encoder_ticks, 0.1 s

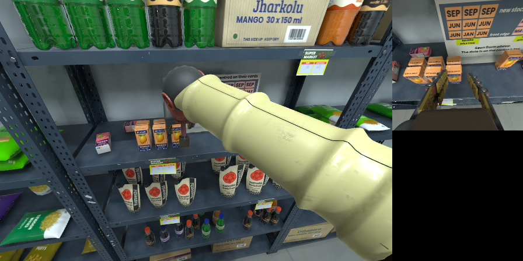R joints -25 -21 15 94 -22 51 33, 546 148 113, 72 0 -70, 0 -100 -1, 55. Torso joints 34. Base. Head -10 32. Camera 61 177 397, 83 -15 -53, -17 -98 0
1768,1804,2221,3118,1794,2629,2418,55,34,0,0,2048,1934,2412

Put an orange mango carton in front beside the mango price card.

1824,1777,2219,3140,1838,2604,2351,68,34,0,0,2048,1934,2414
